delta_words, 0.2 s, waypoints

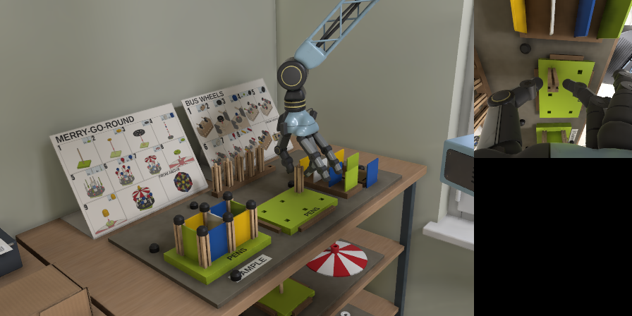R 155 517 1244, 5 100 -3, 73 -6 -68, 37, tips 0 -32 175, 30 114 165, 0 29 178, -30 114 165. Camera 627, -2 36 93, 100 5 0

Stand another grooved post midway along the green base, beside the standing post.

R up 33 away 1 cw 1 open 2t500500500i500509493m500501500r500509493
